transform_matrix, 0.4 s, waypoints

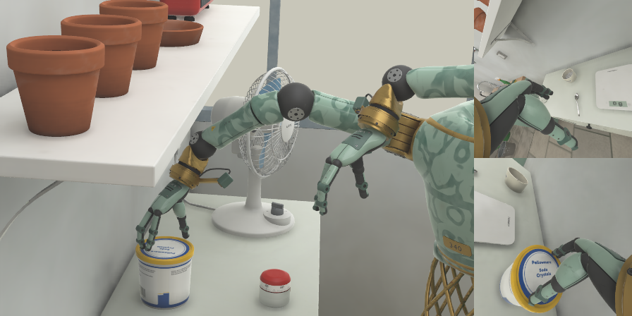R 463 -438 930, 0 0 -100, 100 0 0, 80, tips 13 -8 104, 17 83 106, 4 87 106. L 399 -40 1132, 0 0 -100, -100 0 0, 81, tips 13 10 103, 18 -89 104, 3 -89 105. Camera 1239 725 1566, -60 -73 -31, -78 62 3
right matrix: -0.004 1.000 -0.001 0.463 1.000 0.004 -0.003 -0.438 -0.003 -0.001 -1.000 0.930; gripper: 0.080; thumb: 0.013 -0.008 0.104; index: 0.017 0.083 0.106; middle: 0.004 0.087 0.106
left matrix: 0.002 -1.000 0.000 0.399 -1.000 -0.002 0.001 -0.040 -0.001 0.000 -1.000 1.132; gripper: 0.081; thumb: 0.013 0.010 0.103; index: 0.018 -0.089 0.104; middle: 0.003 -0.089 0.105

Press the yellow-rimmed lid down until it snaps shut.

right matrix: 0.005 1.000 -0.003 0.463 1.000 -0.005 -0.002 -0.440 -0.002 -0.003 -1.000 0.919; gripper: 0.079; index: 0.017 0.086 0.105; middle: 0.004 0.086 0.106
left matrix: 0.001 -1.000 0.000 0.399 -1.000 -0.001 0.001 -0.040 -0.001 0.000 -1.000 1.132
